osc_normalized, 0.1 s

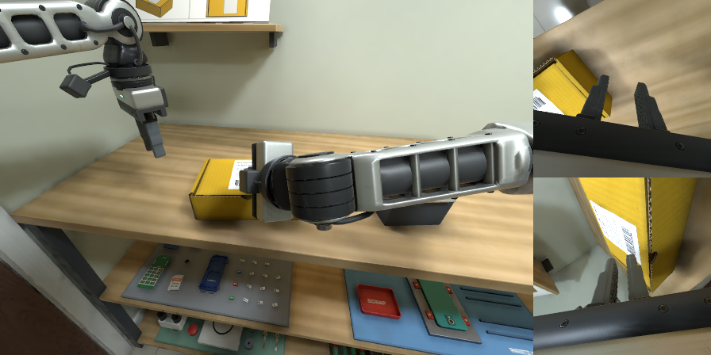R 462 31 909, 78 40 -48, -52 0 -85, 13. L 528 231 941, 0 0 -100, 71 70 0, 35. Base. Head 0 34. Camera 129 0 1135, 83 0 -56, 0 -100 0

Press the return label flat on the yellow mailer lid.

[-0.003, -0.091, 0.039, -0.001, 0.041, -0.001, 0.63, 0.000, 0.000, 0.000, 0.000, 0.000, 0.000, 0.37, 0.000, 0.000, 0.000, 0.000, 0.000]
